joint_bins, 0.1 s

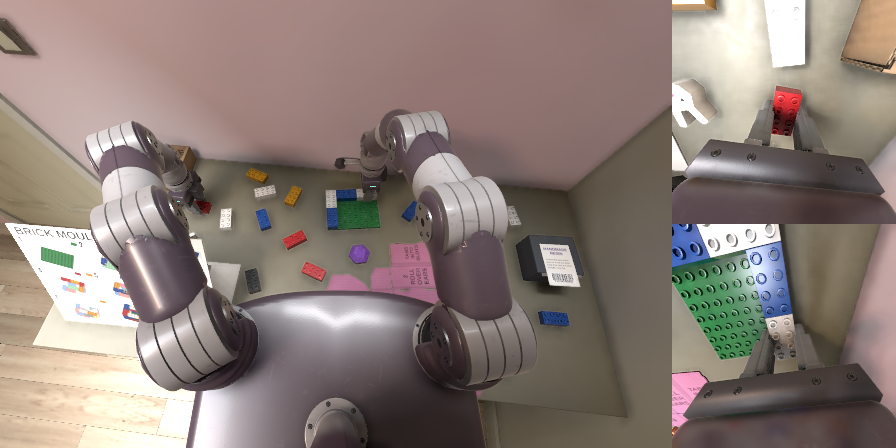R joints -11 64 26 56 1 34 97, 532 -97 25, 0 1 -100, 100 5 0, 30. L joints 28 70 16 61 0 33 -127, 490 422 19, 1 0 -100, 99 -15 1, 30. Torso joints 792. Base. Head 0 63. Camera 1 2 848, 46 0 -89, 0 -100 0

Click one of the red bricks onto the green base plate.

127 127 128 129 124 127 132 55 128 127 128 129 128 128 128 0 128 128 128 128 128 128
